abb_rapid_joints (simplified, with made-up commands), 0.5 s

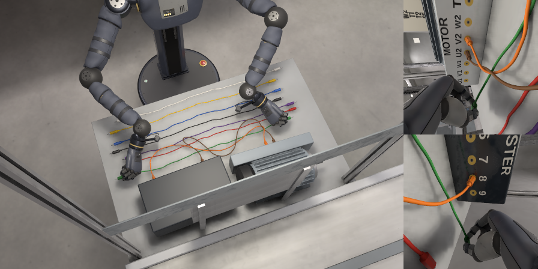R joints 63 41 -69 74 7 -70 25, 709 -424 53, 11 -77 -63, 99 6 10, 2, tips 14 35 125, 16 59 126, 6 44 68, -10 42 60, -22 41 54. L joints 94 27 -122 78 33 -76 57, 696 306 55, 10 77 -63, -99 6 -9, 2, tips 14 -34 125, 16 -58 126, 6 -44 67, -10 -41 59, -21 -40 54. Torso joints 680. Base. Camera 1278 -254 1688, -36 11 -93, 33 94 -2
T_ROB_R: MoveAbsJ [62.7,41.1,-69.5,73.9,6.9,-70.4,25.3], v10, fine, tool0;
T_ROB_R: g_MoveTo 1.7;
T_ROB_R: Set_thumb [14.3,34.8,124.5];
T_ROB_R: Set_index [16.4,58.7,125.6];
T_ROB_R: Set_middle [6.3,44.3,67.7];
T_ROB_R: Set_ring [-10.4,41.8,59.7];
T_ROB_R: Set_little [-21.5,40.6,54.0];
T_ROB_L: MoveAbsJ [93.6,27.0,-122.5,78.2,33.3,-75.5,56.7], v10, fine, tool0;
T_ROB_L: g_MoveTo 1.7;
T_ROB_L: Set_thumb [13.9,-34.2,124.6];
T_ROB_L: Set_index [16.3,-58.0,125.6];
T_ROB_L: Set_middle [5.8,-43.7,67.5];
T_ROB_L: Set_ring [-9.7,-41.0,59.5];
T_ROB_L: Set_little [-21.1,-40.5,53.7];
Set_torso [680.4];
Set_base [0.0,0.0,0.0];

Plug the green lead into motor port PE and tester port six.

T_ROB_R: MoveAbsJ [65.9,49.0,-70.5,85.0,17.3,-58.9,9.1], v150, fine, tool0;
T_ROB_R: g_MoveTo 0.2;
T_ROB_R: Set_thumb [13.3,38.7,123.5];
T_ROB_R: Set_index [16.4,53.7,124.6];
T_ROB_R: Set_middle [6.3,44.3,67.8];
T_ROB_R: Set_ring [-10.4,41.8,60.7];
T_ROB_R: Set_little [-21.1,40.5,54.1];
T_ROB_L: MoveAbsJ [100.2,29.0,-123.5,84.7,31.8,-61.9,44.3], v150, fine, tool0;
T_ROB_L: g_MoveTo 0.0;
T_ROB_L: Set_thumb [12.8,-40.2,122.6];
T_ROB_L: Set_index [16.8,-53.7,124.3];
T_ROB_L: Set_ring [-9.7,-41.0,60.5];
T_ROB_L: Set_little [-20.7,-40.5,53.9];
